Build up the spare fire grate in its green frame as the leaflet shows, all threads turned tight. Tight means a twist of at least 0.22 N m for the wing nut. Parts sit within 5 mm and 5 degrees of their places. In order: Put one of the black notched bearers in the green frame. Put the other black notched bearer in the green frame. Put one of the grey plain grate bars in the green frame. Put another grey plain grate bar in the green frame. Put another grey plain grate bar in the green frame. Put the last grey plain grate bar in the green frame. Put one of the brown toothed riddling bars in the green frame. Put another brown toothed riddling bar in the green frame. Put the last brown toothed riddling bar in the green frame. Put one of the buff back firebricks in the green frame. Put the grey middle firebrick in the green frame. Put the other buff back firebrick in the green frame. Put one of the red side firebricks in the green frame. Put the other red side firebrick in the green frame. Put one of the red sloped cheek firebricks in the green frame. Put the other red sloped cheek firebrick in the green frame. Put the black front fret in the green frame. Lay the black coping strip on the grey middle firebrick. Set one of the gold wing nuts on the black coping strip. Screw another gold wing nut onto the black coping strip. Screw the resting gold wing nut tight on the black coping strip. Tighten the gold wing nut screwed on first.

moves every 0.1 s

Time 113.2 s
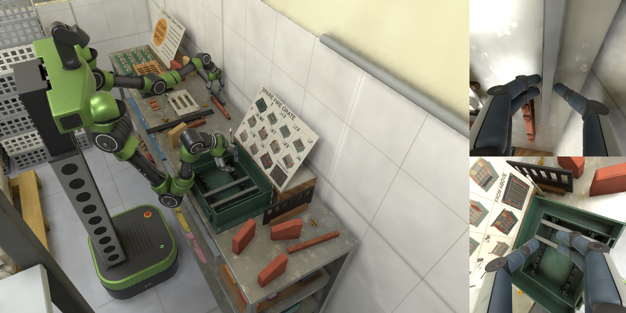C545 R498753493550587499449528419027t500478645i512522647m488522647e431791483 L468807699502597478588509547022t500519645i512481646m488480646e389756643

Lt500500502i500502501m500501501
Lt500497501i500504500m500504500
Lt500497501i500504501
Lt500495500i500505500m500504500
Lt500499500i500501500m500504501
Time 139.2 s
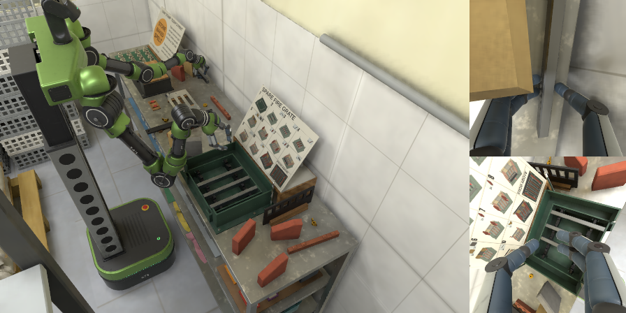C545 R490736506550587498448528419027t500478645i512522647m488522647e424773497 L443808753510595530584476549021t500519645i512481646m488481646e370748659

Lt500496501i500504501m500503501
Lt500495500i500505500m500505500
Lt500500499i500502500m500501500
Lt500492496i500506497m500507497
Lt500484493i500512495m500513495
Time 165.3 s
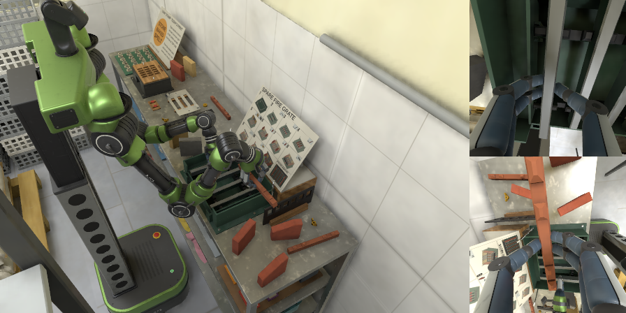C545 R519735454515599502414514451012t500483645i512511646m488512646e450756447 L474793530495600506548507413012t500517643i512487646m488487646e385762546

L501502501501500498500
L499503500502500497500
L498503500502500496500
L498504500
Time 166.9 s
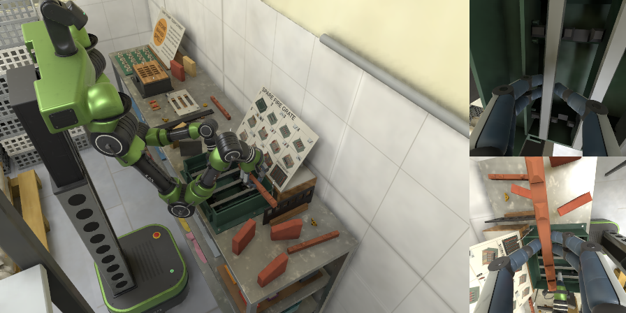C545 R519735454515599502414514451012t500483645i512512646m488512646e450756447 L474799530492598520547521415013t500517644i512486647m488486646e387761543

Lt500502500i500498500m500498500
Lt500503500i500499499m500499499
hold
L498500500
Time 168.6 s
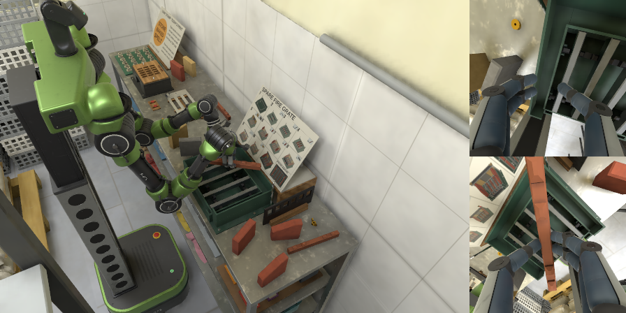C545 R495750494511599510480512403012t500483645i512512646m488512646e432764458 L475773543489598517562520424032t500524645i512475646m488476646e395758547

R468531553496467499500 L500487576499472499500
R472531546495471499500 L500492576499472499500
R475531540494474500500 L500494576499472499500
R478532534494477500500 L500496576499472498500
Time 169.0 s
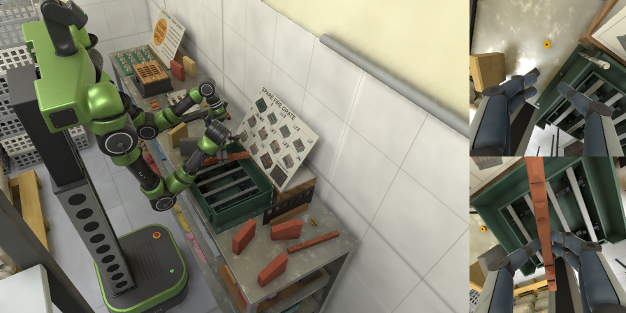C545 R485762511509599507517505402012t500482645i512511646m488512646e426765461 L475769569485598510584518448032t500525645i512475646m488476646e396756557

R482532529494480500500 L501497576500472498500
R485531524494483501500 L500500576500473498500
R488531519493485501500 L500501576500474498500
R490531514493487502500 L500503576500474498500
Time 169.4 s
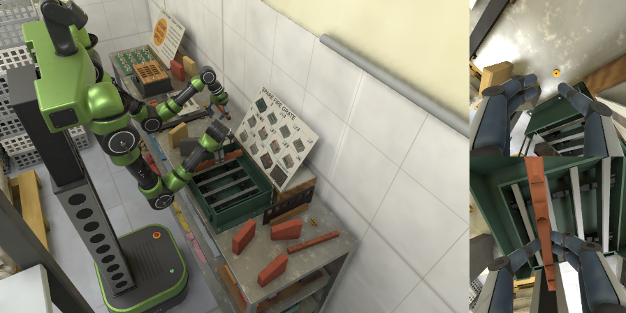C545 R480774520507600500538498407012t500482645i512511646m488512646e423765463 L476769596485599504596516478032t500525645i512475646m488476646e398754567

R493530510493489502500 L500504575500475498500
R495526506494492503500 L500506575501475498500
R497522503495495502500 L501507575501476497500
R498515501 L501509575501477497500
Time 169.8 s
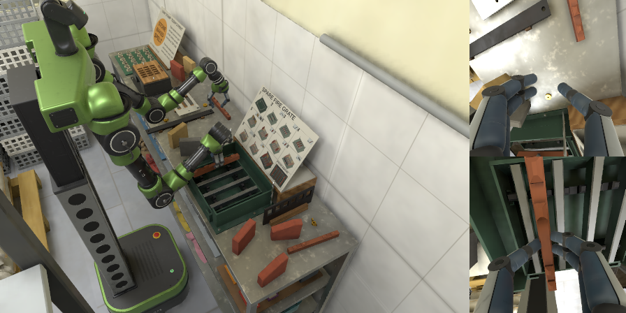C545 R479785523505600493548492413012t500482645i512511646m488512646e422765464 L476771622486599499599514508032t500525645i512475646m488476646e400749578

R498509500 L500511574501478497500
R499503499 L500514573501478498500
L500519571501479498500
L501526568502481498500
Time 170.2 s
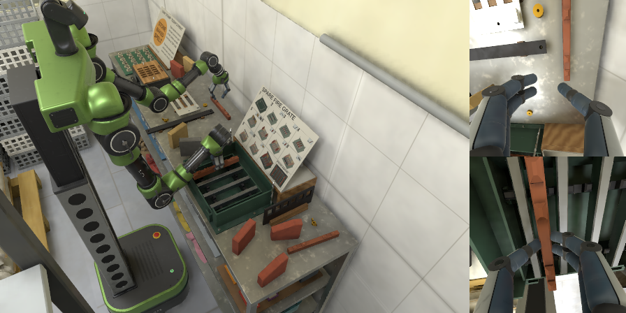C545 R478788523505600492548491413012t500482645i512511646m488512646e422766463 L476776647489599495594512533032t500525645i512475646m488476646e402741590

L500534560502483498500
L500541541502488498500
L499544522
L500538506
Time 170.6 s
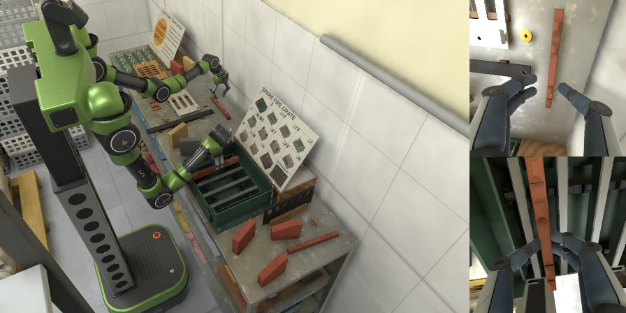C545 R479788523505600492548491413012t500482645i512511646m488512646e422766463 L476790664491599494587510548032t500525645i512475646m488476646e404734598

L500526500
L500513498
hold
L499501498
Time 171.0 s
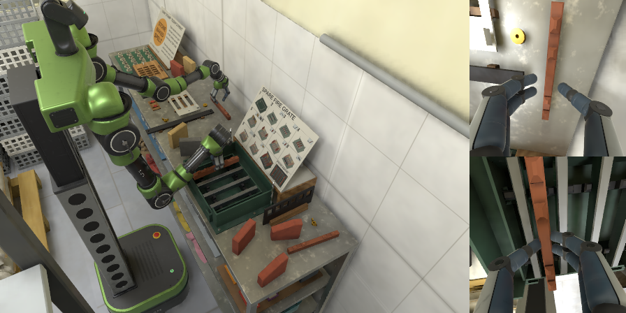C545 R479788523505600492548491413012t500482645i512511646m488512646e422766463 L477797665492600495587509548032t500525645i512475646m488476646e404734598

hold
hold
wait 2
L500498498
R500497498 L500497497
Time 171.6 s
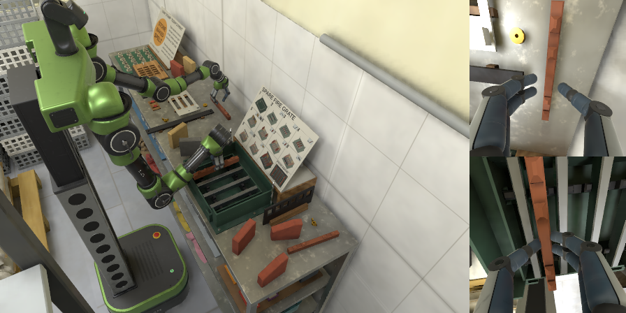C545 R479788523505600492548491413012t500482645i512511646m488512646e422766463 L477797665492600495587509548032t500525645i512475646m488476646e404734598

hold
hold
hold
hold
R500498497502501504500
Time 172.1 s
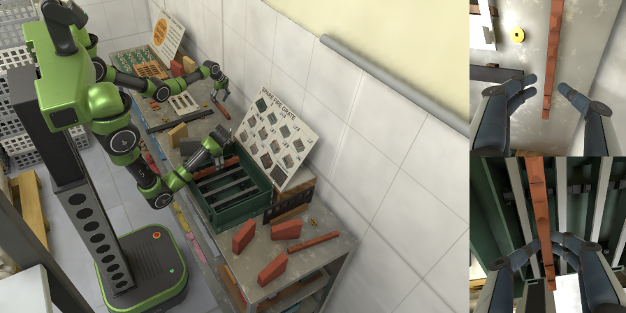C545 R479788523505600492548491413012t500482645i512511646m488512646e422766463 L477797664492600495587509548032t500525645i512475646m488476646e404734598

R500500496503502506500
R501503496502502507500t500519492i500482491
R500506497
R501505499500500502500
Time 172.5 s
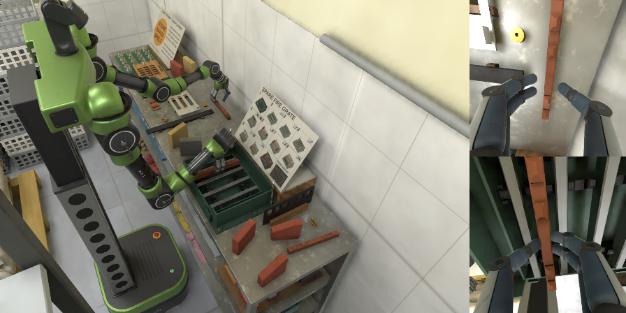C545 R479790522498600494547496412012t500482645i512511646m488512646e423765463 L477797664492600496587509548032t500525645i512475646m488476646e404734598

R502503500 L499500499
R501502500501500499500 L499504499
R499503499502500497500 L499510498500499499500
R498505499 L499517498
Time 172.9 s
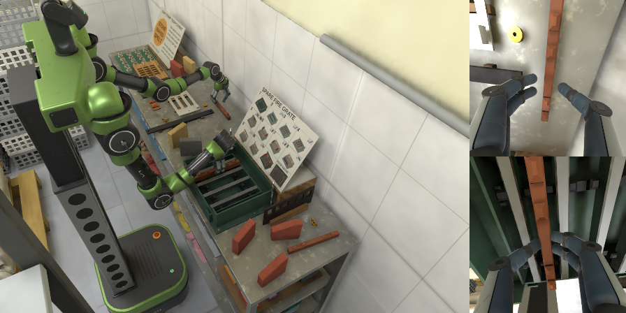C545 R479793522499600495547496412012t500482645i512511646m488512646e422766462 L477799664492600495587509549032t500525645i512475646m488476646e404734598

R498506499 L498522498t500497500i500503500m500503500
R498506499 L499519499i500504500m500504500
R498505499 L499514499t500500501i500501500m500501500
R499502499 Lt500496499i500502500m500503500
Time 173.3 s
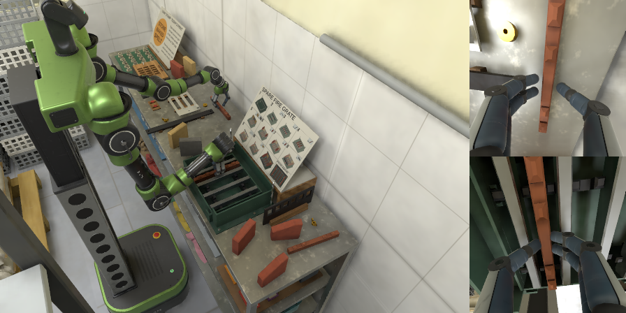C545 R479796522500600496547496412012t500482645i512511646m488512646e420766461 L477806664493600495587509549028t500523646i512478646m488478646e404733598

Lt500499500m500501500
Lt500496499i500502500m500503500
Lt500498500
Lt500496500i500504500m500504500
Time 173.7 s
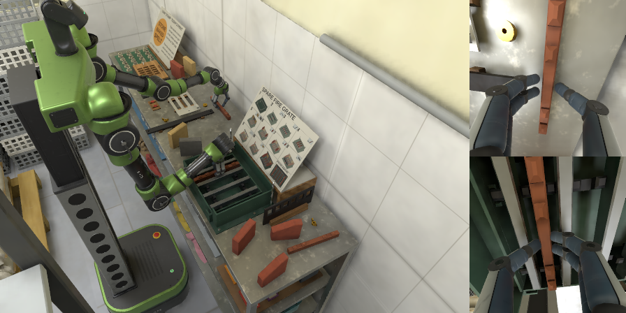C545 R479796522500600496547496412012t500482645i512511646m488512646e420766461 L477806664493600495587509549022t500519645i512480646m488481646e404733598

Lt500496500m500504500
Lt500496500i500504500m500504500
Lt500496500i500504500m500504500
Lt500501500m500501500
Li500504500m500499500
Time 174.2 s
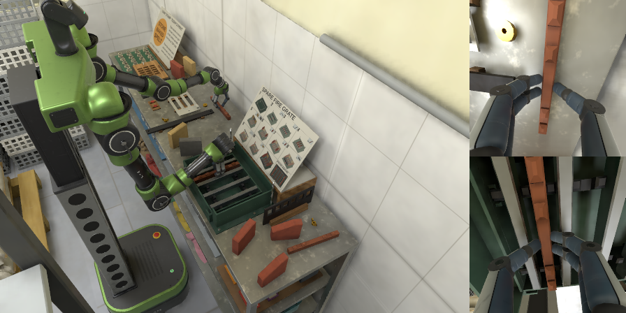C545 R479796522500600496547496412012t500482645i512511646m488512646e420766461 L477806664493600495587509549016t500516645i512483646m488484647e404733598

Lt500494498i500503499m500504499
Lt500485494i500508497m500511496
Lt500478490i500515493m500517493
Lt500479490i500516493m500517493
hold
L498498498
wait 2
R499499499t500515494i500487494m500490495 L498494498
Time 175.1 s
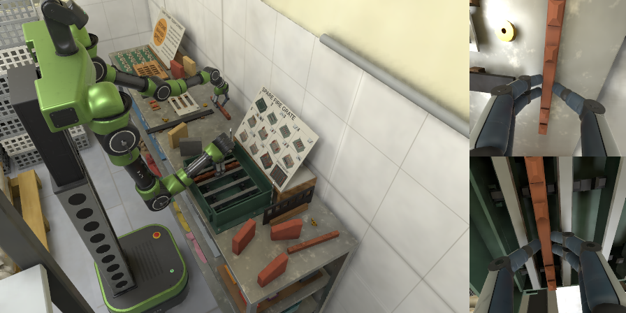C545 R479796522500600496547496412012t500482645i512511646m488512646e420766461 L477806664493600495587509549012t500515644i512485646m488485646e404733598

Rt500505498i500495498m500496498 L498488498
Rt500499500i500501500m500501500 L499477498
Rt500498500i500502500m500502500 L500466498
Rt500498500i500502500m500502500 L501458496501501500500
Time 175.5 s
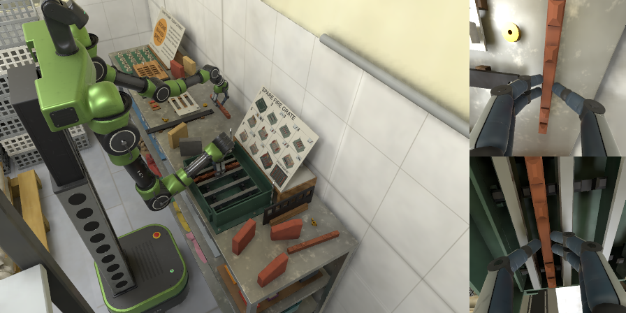C545 R479796522500600496547496412015t500481645i512513646m488513646e420766461 L477802664493600495587509549012t500515644i512485646m488485646e403735597

L500453494501502500500
Ri500501500 L499453491500503500500
R499499498t500499500m500501500 L498453488500503500500
R499491498i500501500 L498456484500504500500
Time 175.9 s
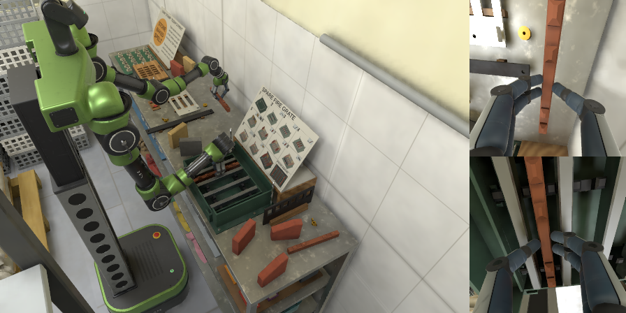C545 R479796522500600496547496412017t500480645i512513646m488514646e420766461 L477787662493600496588508547012t500515644i512485646m488485646e402737596

R499480497500500499500t500495500i500506500m500505500 L498456481500505500500
R503461495503503498500t500493500i500509500m500509500 L497456477500507501500
R509446491506506496500t500497501i500509501 L497456474500508501500
R522441482509510494500t500499501 L496456469500510501500
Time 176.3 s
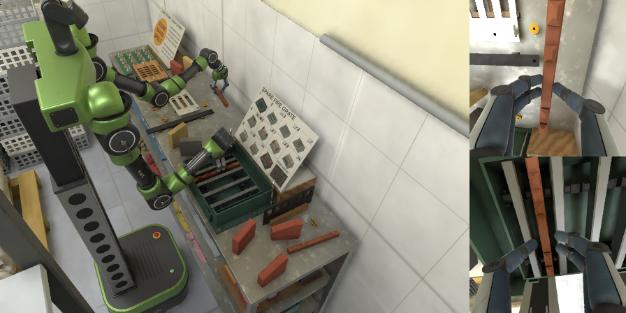C545 R480785521502600499545498411029t500474645i512520646m488521646e422766462 L476774655492600497591508540012t500515644i512485646m488485646e402739593

R535445472510513493500 L496456465500511500500
R547457463509514493500 L496457458499513500500
R554468459507513493500i500501500 L495457453499515500500
R552482460504510494500 L495457446499517501500
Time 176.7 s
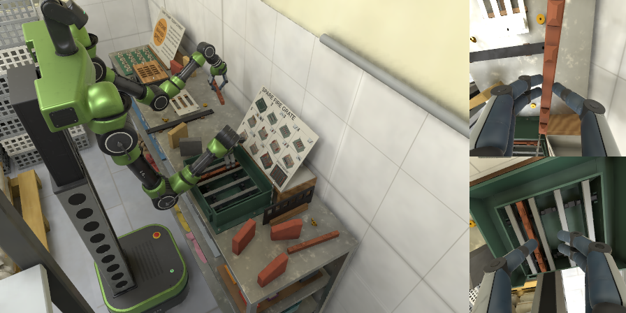C545 R495769511510599509531505405031t500475646i512523647m488523646e429764461 L475760642492600498596508526012t500515644i512485646m488485646e402741589

R546492465501508495500 L494458439500520501500
R532501475 L493462434500522501500
R519506484 L492467432500524500500
R508506492 L492475436499523500500
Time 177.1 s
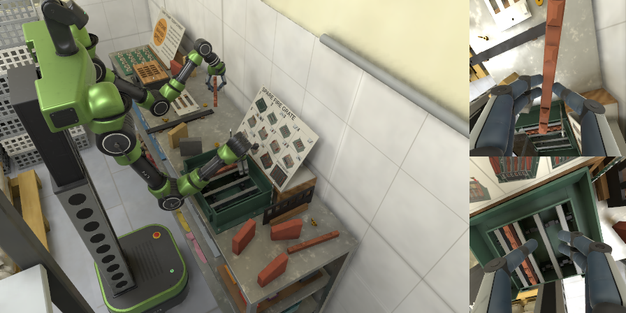C545 R508768502515599509524505403031t500475646i512524647m488523646e435763459 L473748621491600501600508502012t500515644i512485646m488485646e404744582

L493483444499520501500
L495491459499515501500
L496498473499510501500
L498501486
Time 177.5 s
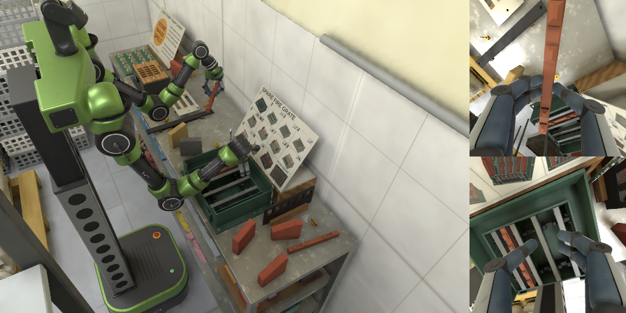C545 R509769501515598509524505403031t500475646i512524647m488523646e435763459 L471744605491600502598509482012t500515644i512485646m488485646e404747576

hold
hold
hold
hold
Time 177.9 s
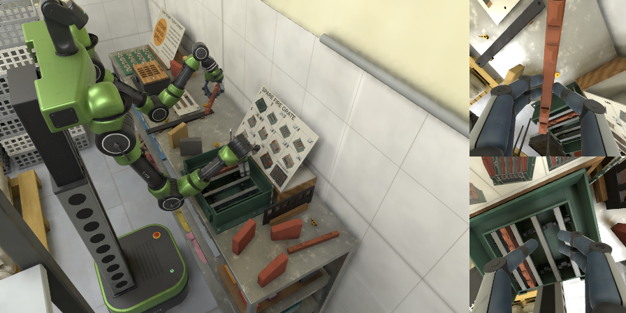C545 R509769501515598509524505403031t500475646i512524647m488523646e435763459 L471745604491600502598509481012t500515644i512485646m488485646e404747576

hold
hold
L498497500
hold
hold
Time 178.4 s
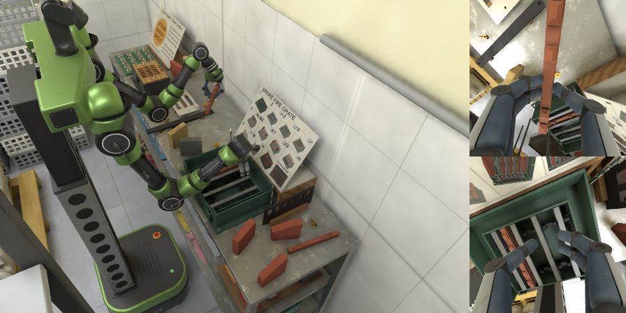C545 R509769501515598509524505403031t500475646i512524647m488523646e435763459 L471745604491600502598509481012t500515644i512485646m488485646e404747576

hold
B500499500
B500493500
B500482500
B500469500
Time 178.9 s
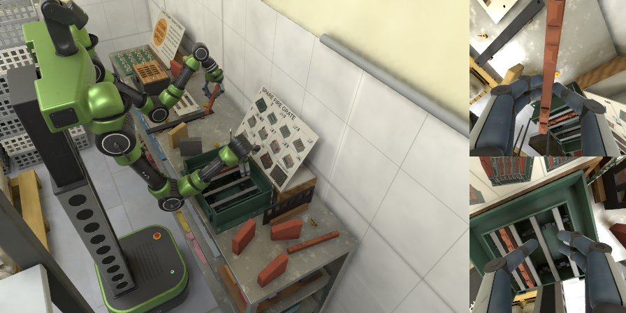C545 R510769500515598508524504403031t500475646i512524647m488523646e437763456 L472746603491600501598509481012t500515644i512485646m488485646e405747573

B500457500
B501447500
B501440500
B500437500
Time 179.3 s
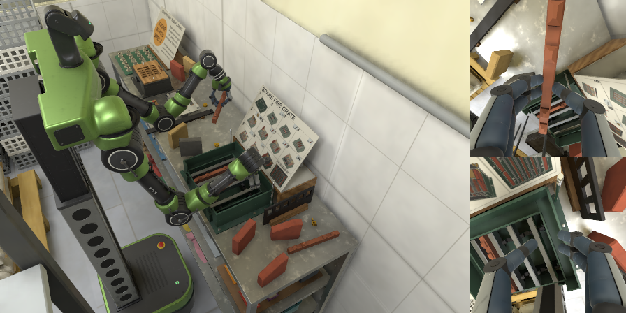C545 R521769481515598509524505403031t500475646i512524647m488523646e447763439 L483745584491600502598509481012t500515644i512485646m488485646e415747555

B500437501
B501439501
B501444500
Lt500481491m500517492 B500452500
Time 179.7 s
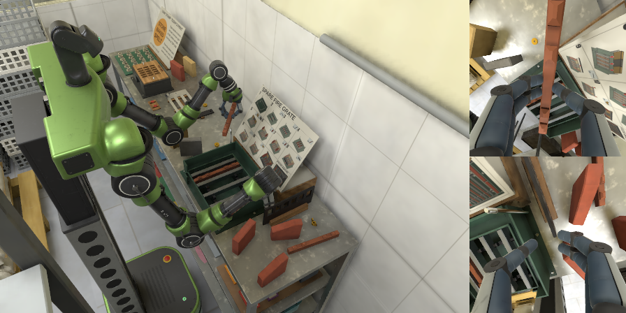C545 R533769459515598509524505403031t500475646i512524647m488523646e459763417 L495745562491600502598509481012t500515644i512485646m488485646e427747534

B500462500
B500474500
B500488500
hold
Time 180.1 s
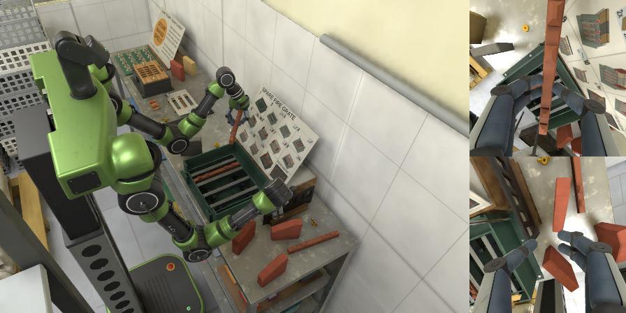C545 R539769448515598509524505403031t500475646i512524647m488523646e465763407 L501745551491600502598510481012t500515644i512485646m488485646e433747523

hold
hold
hold
hold
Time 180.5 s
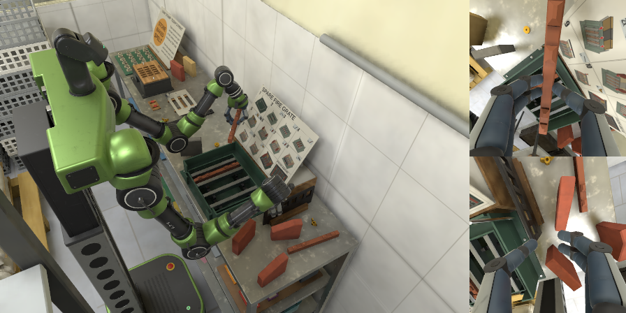C545 R538769450515598508524504403031t500475646i512524647m488523646e465763407 L500746553491600501598509481012t500515644i512485646m488485646e433747524

hold
hold
hold
hold
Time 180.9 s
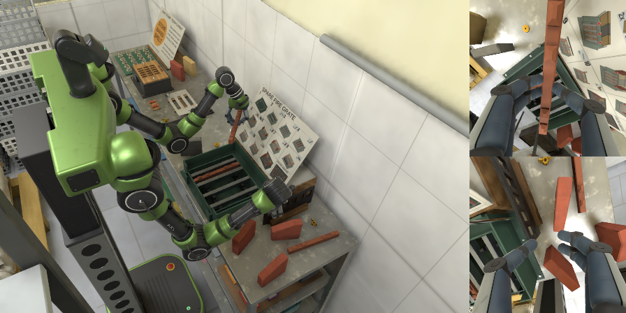C545 R539769449515598509524505403031t500475646i512524647m488523646e465763407 L501745552491600502598509481012t500515644i512485646m488485646e433747524

R506500498499500500500 L497498492500503500500
R516501494498499501500 L497500480500507500500
R534504489497499502500 L495505460500515498500
R548508485496499502500 L494511444500521497500
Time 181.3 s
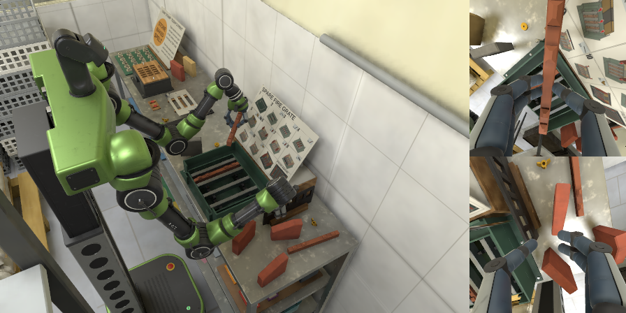C545 R542770448514599507525503403031t500475646i512524647m488523646e469761407 L500746549491600502597509476012t500515644i512485646m488485646e432749521

R559512482495498503500 L492516433500525496500
R560515482494497503500 L492520429500527497500
R553516484494496504500 L491524430500529499500
R543516487494495503500 L492527432500529501500
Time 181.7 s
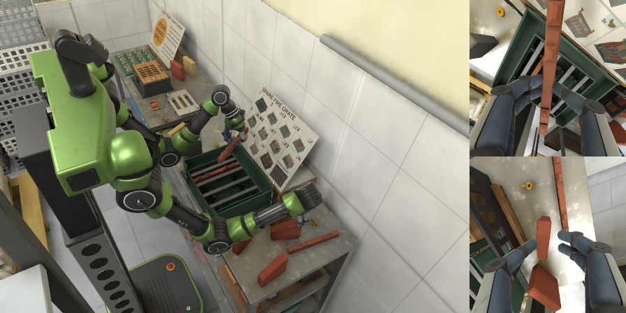C545 R562774443510599502527499404031t500475646i512524647m488523646e485753409 L498753527496600505586506449012t500515644i512485646m488485646e425756510

R535515490494495503500 L492529439500527502500
R529516491494495503500 L493530446500524503500
R526519493495495503500 L494531456500521503500
R524523493496496502500 L495531463500517502500
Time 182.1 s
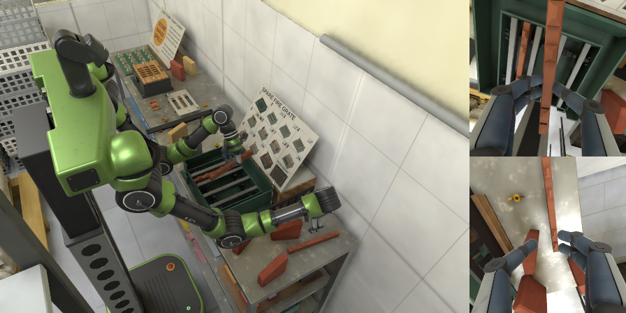C545 R575781439505600494534493406031t500475646i512524647m488523646e496745410 L496765504495600507563509423012t500515644i512485646m488485646e419760501

R520526495497497501500 L496531471500514501500
R515528496 L496531476500511500500
R508526497499499500500 L496530483500508499500
R503522498 L496530488499505499500
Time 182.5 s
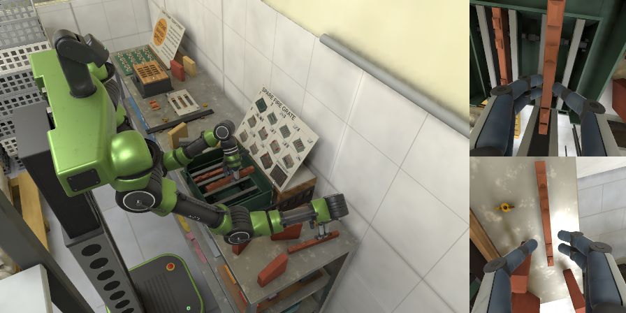C545 R582791437503600492536491407031t500475646i512524647m488523646e501740410 L496777495495600508551510415012t500515644i512485646m488485646e414762498

R499516500 L497526493499503500500
R498510500 L498522496499502500500
L498515498
R499501500 L498509500
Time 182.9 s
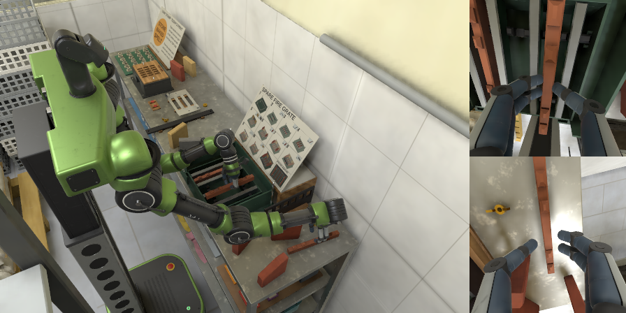C545 R582796437503600492537491407031t500475646i512524647m488523646e501740410 L495787493495600507549509413012t500515644i512485646m488485646e410763497

L498503500
hold
hold
L499496500
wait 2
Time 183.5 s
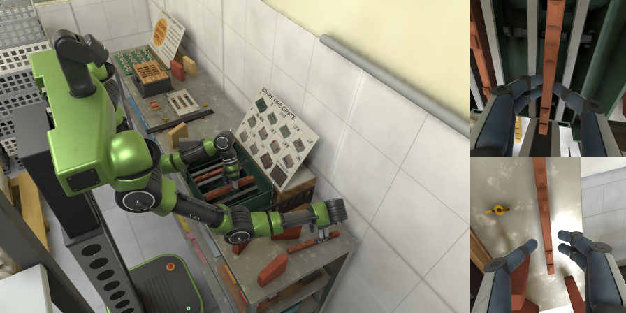C545 R582796437503600492537491407031t500475646i512524647m488523646e501740410 L495788493495600507549509413012t500515644i512485646m488485646e409764497

hold
R497498501
L498496501
hold
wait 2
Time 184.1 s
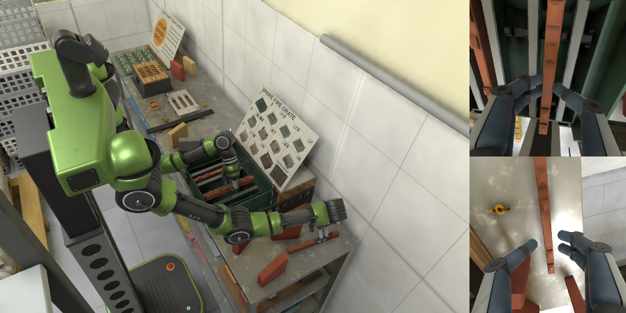C545 R582796437503600492537491407031t500475646i512524647m488523646e501740410 L495788493495600507549509413012t500515644i512485646m488485646e409764497

L498499500500500501500
L498501499500500502500
L499504499499500502500
L500505500499500502500
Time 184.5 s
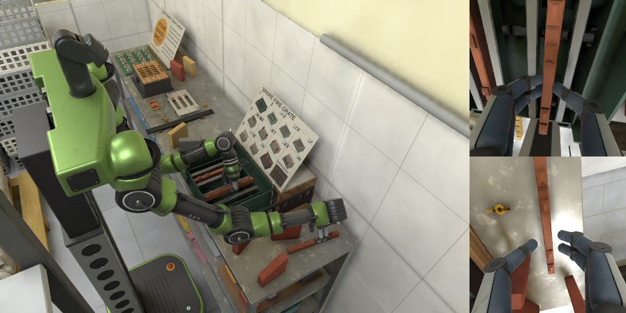C545 R582796437503600492537491407031t500475646i512524647m488523646e501740410 L495790493493600507548509413012t500515644i512485646m488485646e409764497

R499502500 L501504501
R499507499 L501503502
R499513499 L500502501501500498500
R498518499 L499503500502500497500
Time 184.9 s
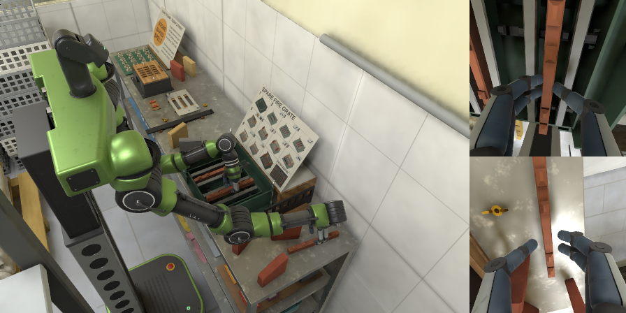C545 R582799437503600492537491407031t500475646i512524647m488523646e501740410 L496792493493600507548509413012t500515644i512485646m488485646e410764497

R498520499 L498505499
R498519500t500503500i500497500m500497501 L497507499501500498500
R499514500t500504499m500498500 L498508500
R499509501t500503500m500498500 L498507500
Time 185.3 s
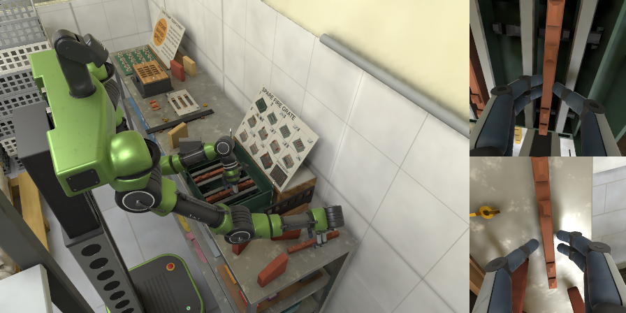C545 R582806437503600492537491407027t500478645i512522647m488522647e502739410 L495795493495600508549510413012t500515644i512485646m488485646e407764497

Rt500505499i500497499m500497499
R498500500t500508497i500494498m500494498
Rt500499500i500499500m500499500 L498497500
Rt500503501i500497501m500497501
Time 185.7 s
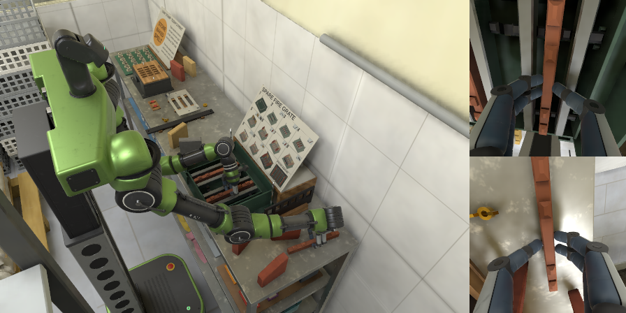C545 R582806437503600492537491407019t500482644i512518646m488518646e502739410 L495796493495600508549509413012t500515644i512485646m488485646e406764497

R498499500t500501502i500498501m500498501
Ri500496501m500496501
Rt500505500i500495500m500495500
Rt500501500i500499500m500499500
Rt500508496i500494497m500494497
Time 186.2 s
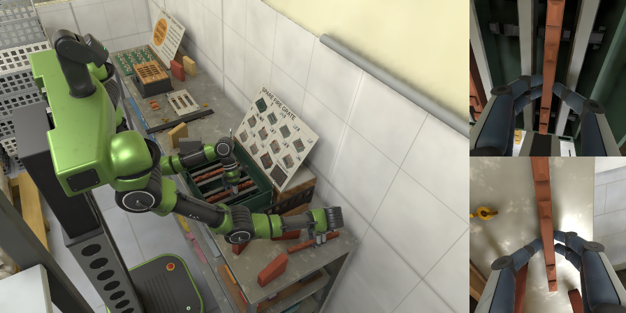C545 R582806437503600492537491407016t500484646i512517647m488517647e502739410 L495796493495600508549509413012t500515644i512485646m488485646e406764497

Rt500516492i500487494m500488494
Rt500522489i500482493m500483493
Rt500520490i500483493
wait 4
R498497500
hold
hold
R498492500 L498499500t500486494i500512495m500514494
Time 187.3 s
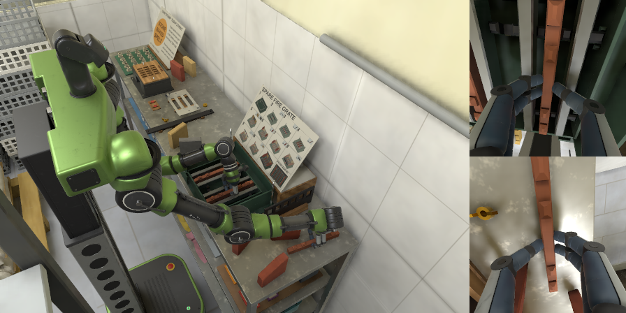C545 R582807437503600492537491407012t500486644i512515646m488515646e501739410 L495796493495600508549509413012t500515644i512485646m488485646e406764497

R498486500 Lt500495498i500504498m500505498
R499476501 Lt500501500i500499500m500499500
R499466501 L498499500t500502500i500498500m500498500
R499457501 Lt500502500
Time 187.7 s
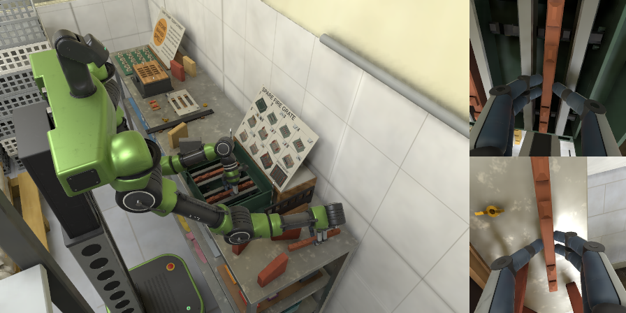C545 R582800437503600492537491407012t500486644i512515646m488516646e501740410 L495796493496600508549509413015t500516644i512483646m488484646e406764497

R498454501
R499454501 Lt500502500
R499456500 L498499500
R499456500500500499500 L498492500i500499500m500499500
